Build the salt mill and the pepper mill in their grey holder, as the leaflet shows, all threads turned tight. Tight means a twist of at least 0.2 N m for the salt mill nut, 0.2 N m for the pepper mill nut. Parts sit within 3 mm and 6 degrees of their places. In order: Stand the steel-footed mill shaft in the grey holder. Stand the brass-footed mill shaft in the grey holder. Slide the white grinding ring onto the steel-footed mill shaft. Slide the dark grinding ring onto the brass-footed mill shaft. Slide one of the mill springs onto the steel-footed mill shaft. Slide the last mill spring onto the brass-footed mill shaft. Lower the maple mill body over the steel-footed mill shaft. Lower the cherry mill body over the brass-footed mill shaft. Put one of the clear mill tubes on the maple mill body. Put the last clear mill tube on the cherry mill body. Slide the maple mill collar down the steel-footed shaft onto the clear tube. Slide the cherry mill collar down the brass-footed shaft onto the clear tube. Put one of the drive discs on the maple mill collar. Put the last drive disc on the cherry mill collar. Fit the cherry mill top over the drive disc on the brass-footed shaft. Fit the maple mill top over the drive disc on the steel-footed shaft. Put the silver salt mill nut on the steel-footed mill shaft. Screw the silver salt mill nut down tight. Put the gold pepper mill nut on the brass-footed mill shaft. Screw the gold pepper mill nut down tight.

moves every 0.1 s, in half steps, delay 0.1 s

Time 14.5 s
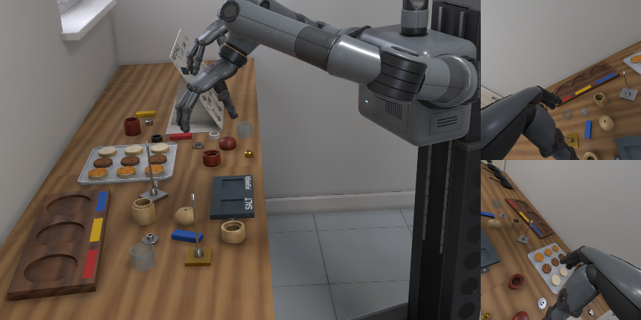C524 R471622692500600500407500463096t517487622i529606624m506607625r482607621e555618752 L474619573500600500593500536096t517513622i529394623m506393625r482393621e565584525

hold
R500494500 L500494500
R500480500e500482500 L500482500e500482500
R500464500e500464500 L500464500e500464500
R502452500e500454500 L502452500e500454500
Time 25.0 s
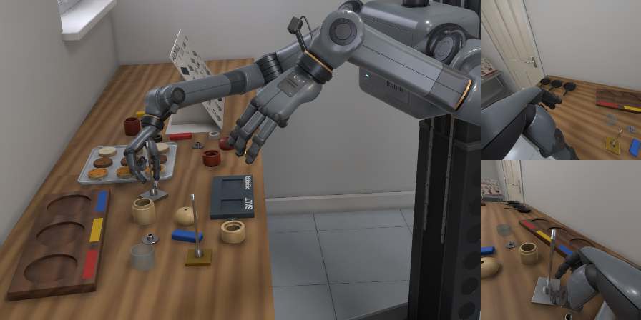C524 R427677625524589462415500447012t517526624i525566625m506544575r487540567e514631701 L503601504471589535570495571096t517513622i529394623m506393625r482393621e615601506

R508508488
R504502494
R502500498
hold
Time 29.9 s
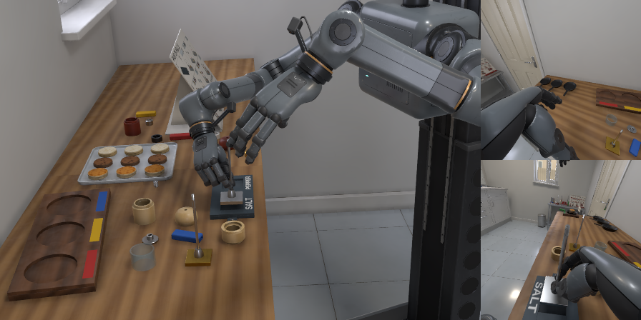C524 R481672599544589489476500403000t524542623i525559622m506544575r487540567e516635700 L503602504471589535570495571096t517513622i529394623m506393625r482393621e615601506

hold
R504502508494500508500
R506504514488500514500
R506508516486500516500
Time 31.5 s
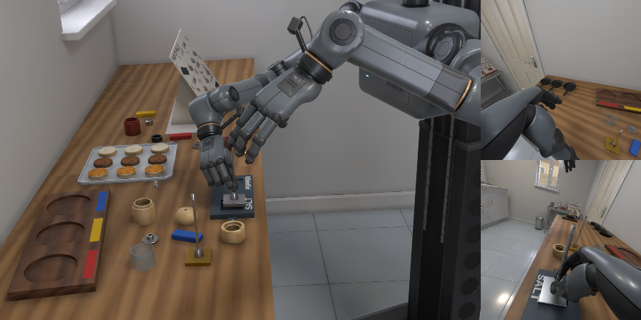C524 R482675602538591485476493403000t524542623i525559622m506544575r487540567e520637706 L503602504471589535570495571096t517513622i529394623m506393625r482393621e615601506

R494502494512500488500
R494502494510500490500
R496502494508500494500
hold
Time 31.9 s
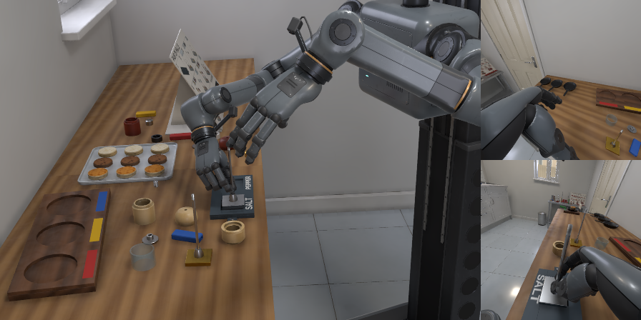C524 R481676601544589492476503403000t524542623i525559622m506544575r487540567e517635701 L503602504471589535570495571096t517513622i529394623m506393625r482393621e615601506

R498502498500500498500
R498502500
hold
hold
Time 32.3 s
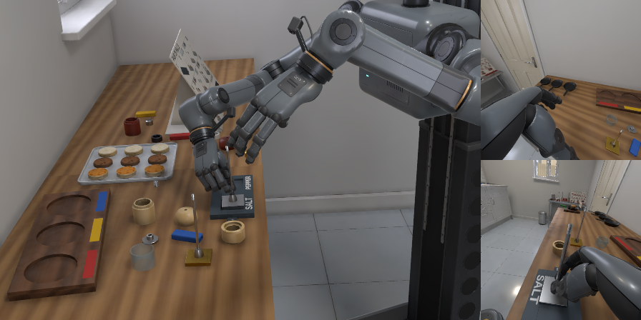C524 R481676601545589492476503403000t524542623i525559622m506544575r487540567e517635700 L503601504471589535570495571096t517513622i529394623m506393625r482393621e615601506

hold
hold
hold
hold
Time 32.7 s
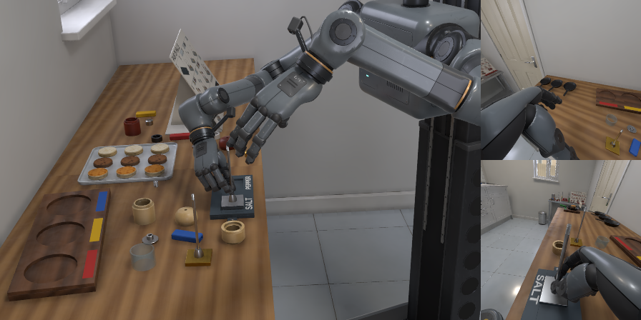C524 R481676601545589492476503403000t524542623i525559622m506544575r487540567e517635700 L503601504471589535570495571096t517513622i529394623m506393625r482393621e615601506

hold
R500496500
R500492500
R498490498504500496500
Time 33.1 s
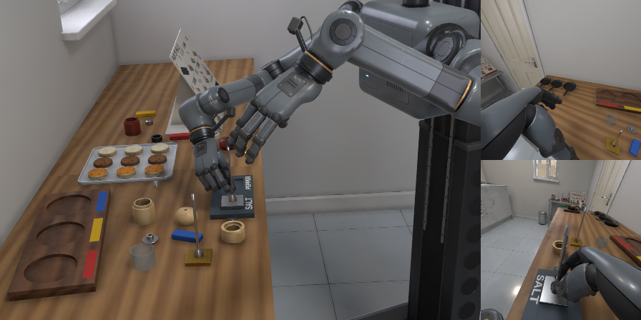C524 R481676601545589492476503403000t524542623i525559622m506544575r487540567e517635700 L503602504471589535570495571096t517513622i529394623m506393625r482393621e615601506

R498490494510500492500
R496496492514500488500
R496502492516502486500
R496506496510502490500
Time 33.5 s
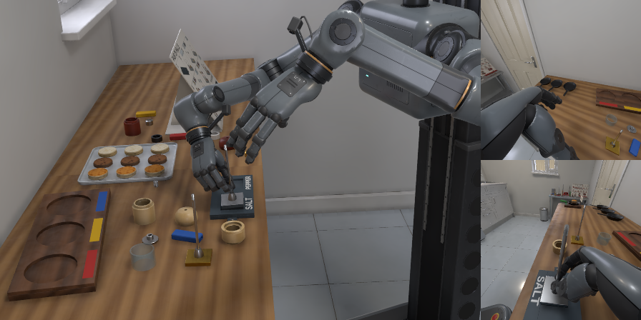C524 R480675600552585500476514404000t524542623i525559622m506544575r487540567e513633695 L503602504471589535570495571096t517513622i529394623m506393625r482393621e615601506

R498506498
R500506500
R500502500
R498500498
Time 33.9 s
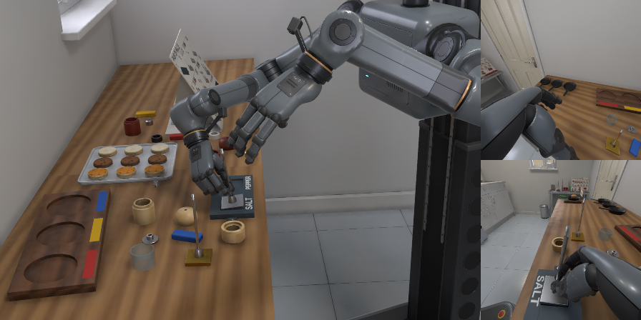C524 R480676600554584500476516404000t524542623i525559622m506544575r487540567e513633693 L503601504471589535570495571096t517513622i529394623m506393625r482393621e615601506

R494500494
R494500494
R496500496500500502500
R500502500496500506500
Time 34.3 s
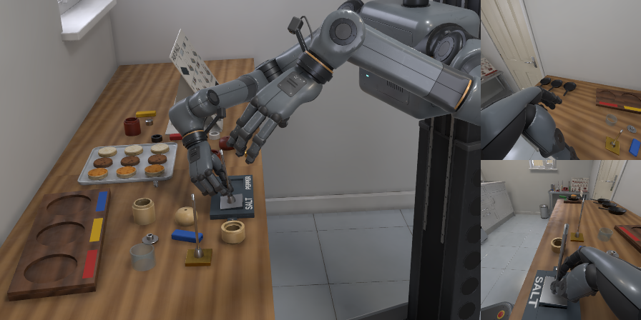C524 R479676599553585500476516404000t524541623i525559622m506544575r487540567e513632692 L503601504471589535570495571096t517513622i529394623m506393625r482393621e615601506

R502504504490500510500
R504504506488500512500
R504502506488500512500
R506504506488500510500
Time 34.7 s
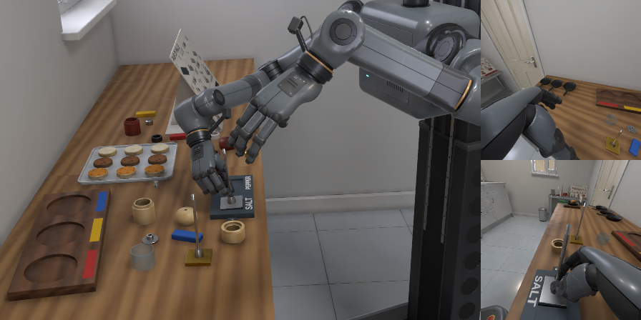C524 R480677600546588494476506403000t524541623i525559622m506544575r487540567e515635697 L503601504471589535570495571096t517513622i529394623m506393625r482393621e615601506

R506502504490500508500
R504502504
hold
hold
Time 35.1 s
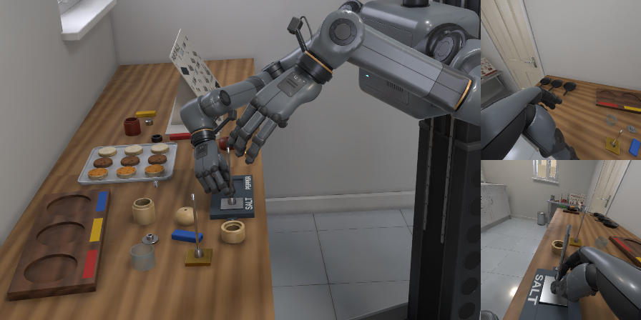C524 R481677600543590490476501403000t524542623i525559622m506544575r487540567e517636700 L503601504471589535570495571096t517513622i529394623m506393625r482393621e615601506

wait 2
R500502500t501501500i500496499
R500504500t500499500i500499500
Ri500501500
R502502500t500499500i500502500
Rt500499500i500503500
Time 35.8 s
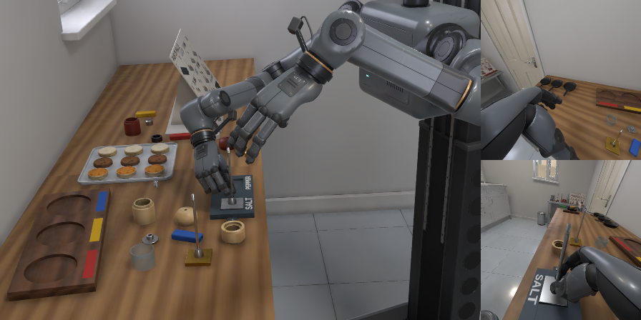C524 R481678600543590490476501403000t524540623i525561622m506544575r487540567e517636700 L503601504471589535570495571096t517513622i529394623m506393625r482393621e615601506

R498500502t500498500i500503500
R492492504t500497499i500503500
R482482504t497492500i500503501
R470472504500504500500t495489501i500503502
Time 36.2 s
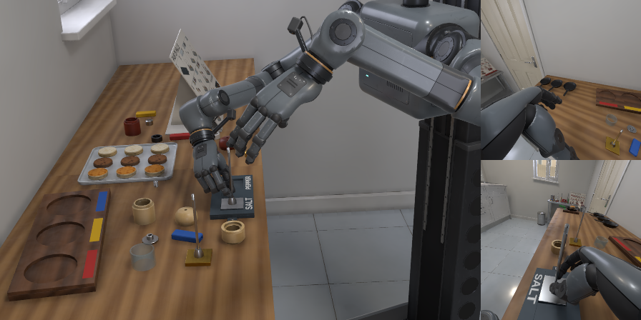C524 R479676601543590490475501403002t524536623i525564623m506544575r487540567e517635700 L503601504471589535570495571096t517513622i529394623m506393625r482393621e615601506

R462466500500508500500t495491501
R468466486500518500500t496495500e486482496
R478466472500528500500t497498500i500499501
R488468462500534500500
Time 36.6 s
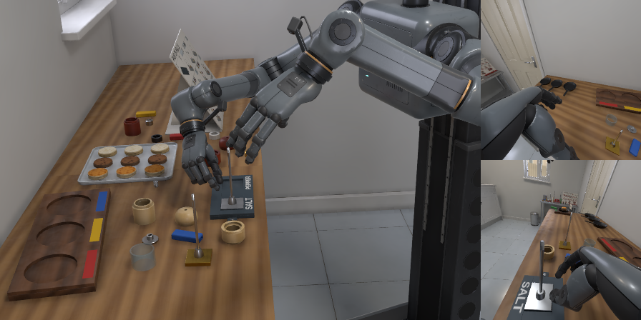C524 R472669598542590485463501407011t518527624i525566625m506544575r487540567e514632699 L503602504471589535570495571096t517513622i529394623m506393625r482393621e615601506

R494468456500538502500t499499500
R496472454500538502500
R496476454498538500500i500501500
R494486450498538500500
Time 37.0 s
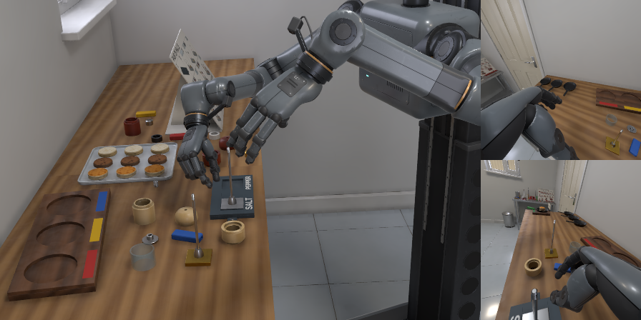C524 R470663588536590473439501421012t517527624i525566625m506544575r487540567e514633696 L503601504471589535570495571096t517513622i529394623m506393625r482393621e615601506

R494494448500540500500
R496498446500540500500
R496500446500538502500
R496500446500538502500
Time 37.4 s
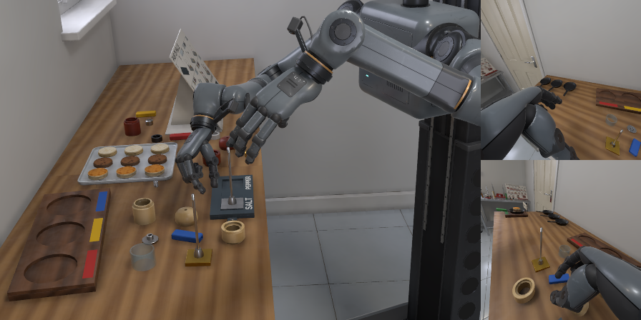C524 R469662576527590464419501441012t517527624i525567625m506544575r487540567e515637688 L503602504471589535570495571096t517513622i529394623m506393625r482393621e615601506

R494502446498540500500
R494510448498540500500
R496520450500538502500
R498526452500538502500
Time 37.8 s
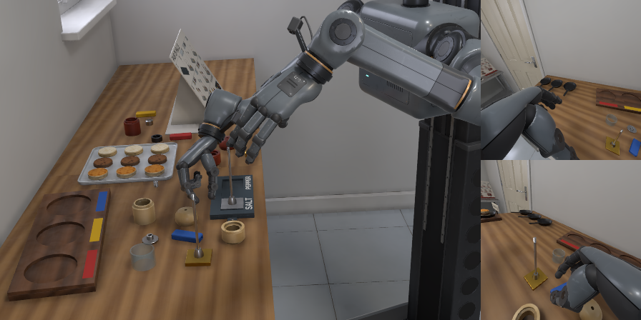C524 R467664564515589458406500466012t517527624i525567625m506544575r487540567e518641675 L503601504471589535570495571096t517513622i529394623m506393625r482393621e615601506

R498528454500538500500
R498530456500538500500e512498442
R496530458500534502500e502486448
R496528470500526502500e504490460
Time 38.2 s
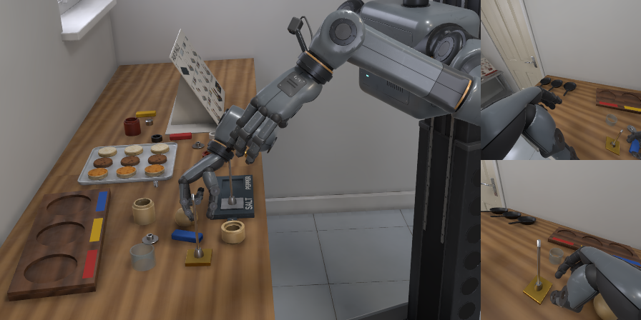C524 R466671553502589455400500495012t517527624i525567625m506544575r487540567e521640662 L503602504471589535570495571096t517513622i529394623m506393625r482393621e615601506

R498522482500516500500
R500514492500508500500
R502508498
hold
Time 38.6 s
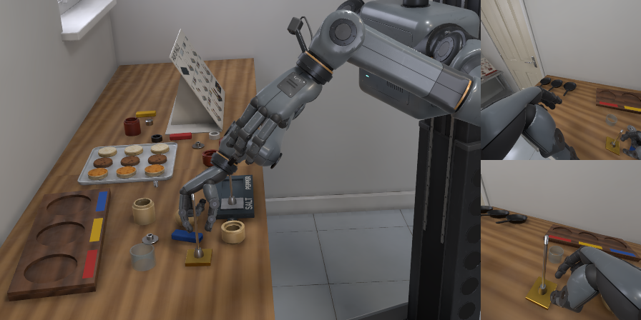C524 R466674552499589455400500501012t517527624i525567625m506544575r487540567e522640658 L503601504471589535570495571096t517513622i529394623m506393625r482393621e615601506

R500502502
hold
hold
R500508490
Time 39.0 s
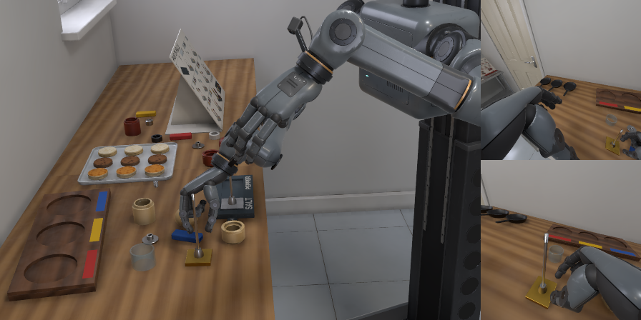C524 R466674552499589455400500501012t517527624i525567625m506544575r487540567e522640658 L503602504471589535570495571096t517513622i529394623m506393625r482393621e615601506

R500516480
R500522474
R500522470
R500514476
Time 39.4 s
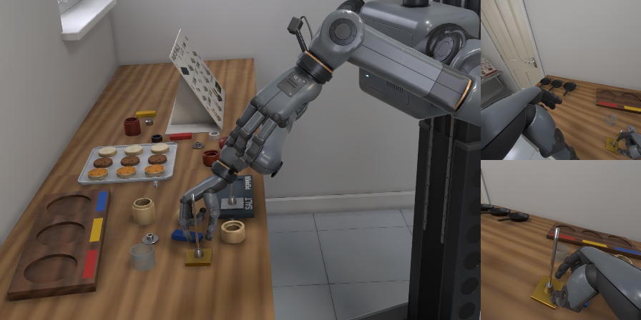C524 R465678547500589455400500501012t517527624i525567625m506544575r487540567e524639653 L503602504471589535570495571096t517513622i529394623m506393625r482393621e615601506

R500506486
R500502494498500500500
hold
hold
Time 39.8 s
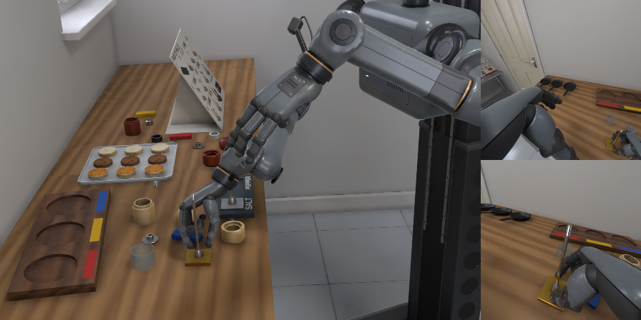C524 R466679544500589454400500501012t517527624i525567625m506544575r487540567e524638651 L503601504471589535570495571096t517513622i529394623m506393625r482393621e615601506

hold
Rt506505500i500497500
Ri500494498
Rt505506500i500494499
Rt502506500i499495499
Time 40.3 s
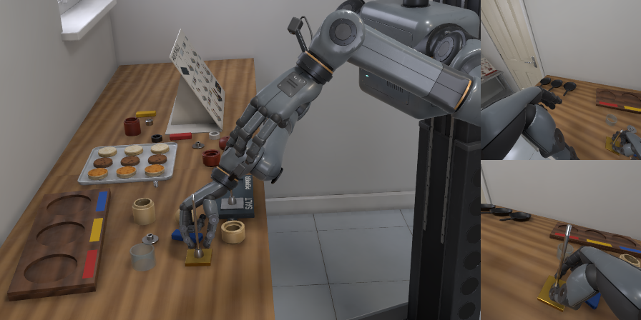C524 R466679544500589454400500501005t523531624i525561624m506544575r487540567e524638651 L503602504471589535570495571096t517513622i529394623m506393625r482393621e615601506

Rt501507499i499495498
Rt501507499i499495498
Rt501508498i499495498
Rt501507499i499495498
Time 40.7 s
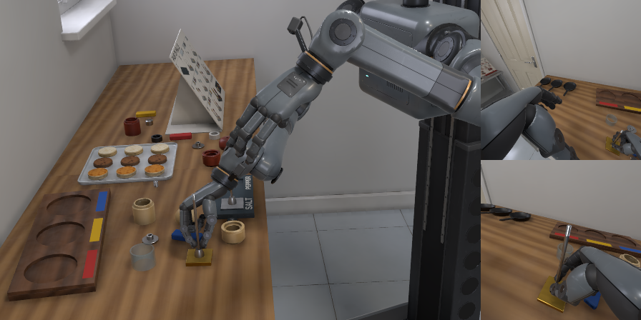C524 R465679544500589454400500501000t524538623i524557623m506544575r487540567e524638651 L503602504471589535570495571096t517513622i529394623m506393625r482393621e615601506

Rt501507498
Rt502508498
Rt502510497
Rt502511496
Rt501511496
R500496500
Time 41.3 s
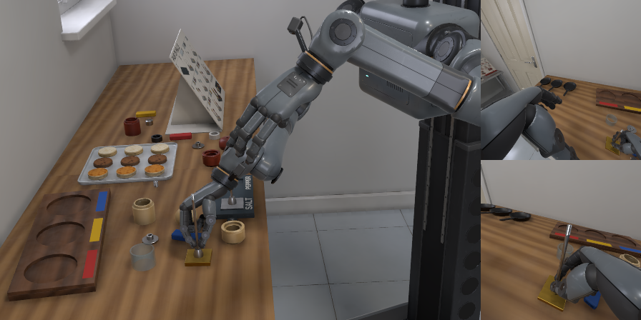C524 R466679544500589454400500501000t525541623i525559623m506544575r487540567e524638651 L503602504471589535570495571096t517513622i529394623m506393625r482393621e615601506

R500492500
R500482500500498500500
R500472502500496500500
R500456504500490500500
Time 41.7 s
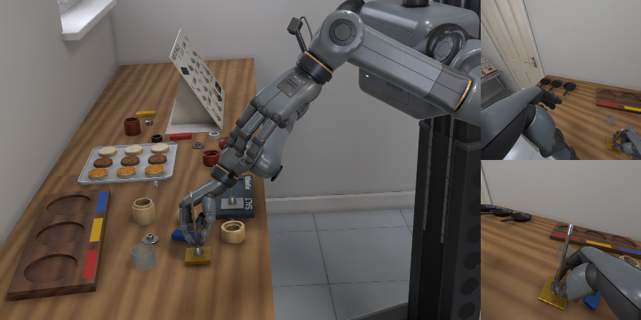C524 R466676544500589455400500499000t524542623i525559623m506544575r487540567e523638651 L503602504471589535570495571096t517513622i529394623m506393625r482393621e615601506

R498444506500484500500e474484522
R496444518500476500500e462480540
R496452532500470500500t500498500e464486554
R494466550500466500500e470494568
